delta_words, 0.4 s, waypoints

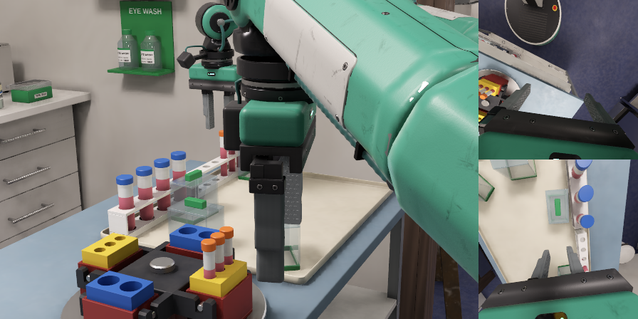R -47 314 1332, 1 100 0, -88 1 48, 34. L 32 221 521, 0 100 0, -20 0 -98, 110. Base. Camera 1354, -1 28 96, 100 2 0

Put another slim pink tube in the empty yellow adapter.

R down 14 away 159 tipaway 0 L right 0 B500500500
